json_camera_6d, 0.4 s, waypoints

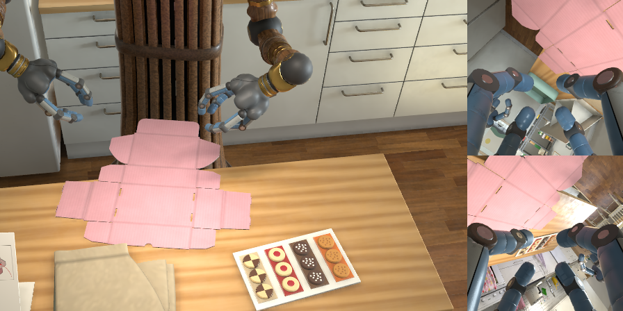R -421 -131 1842, 71 52 47, 70 -47 -53, 48, tips 0 -34 179, 33 0 179, 0 33 179, -33 0 179. L -59 -104 1841, -77 41 48, 63 57 53, 47, tips 0 34 179, 34 0 179, 0 -33 179, -34 0 179. Base. Camera 2365, 5 -70 -71
{"right": {"position": [-0.421, -0.131, 1.842], "rotation": [0.055, -0.710, 0.702, 0.701, -0.473, -0.533], "gripper": 0.048, "thumb": [0.000, -0.034, 0.179], "index": [0.033, 0.000, 0.179], "middle": [0.000, 0.033, 0.179], "ring": [-0.033, 0.000, 0.179]}, "left": {"position": [-0.059, -0.104, 1.841], "rotation": [0.058, -0.710, 0.702, 0.630, 0.571, 0.526], "gripper": 0.047, "thumb": [0.000, 0.034, 0.179], "index": [0.034, 0.000, 0.179], "middle": [0.000, -0.033, 0.179], "ring": [-0.034, 0.000, 0.179]}, "base": [0.000, 0.000, 0.000]}

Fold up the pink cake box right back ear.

{"right": {"position": [-0.422, -0.130, 1.842], "rotation": [0.056, -0.710, 0.702, 0.702, -0.472, -0.533], "gripper": 0.048, "thumb": [0.000, -0.034, 0.179], "index": [0.034, 0.000, 0.179], "middle": [0.000, 0.033, 0.179], "ring": [-0.034, 0.000, 0.179]}, "left": {"position": [-0.059, -0.104, 1.841], "rotation": [0.058, -0.710, 0.702, 0.629, 0.572, 0.527], "gripper": 0.048, "thumb": [0.000, 0.033, 0.179], "index": [0.033, 0.000, 0.179], "middle": [0.000, -0.034, 0.178], "ring": [-0.033, 0.000, 0.178]}, "base": [-0.005, 0.036, 0.000]}
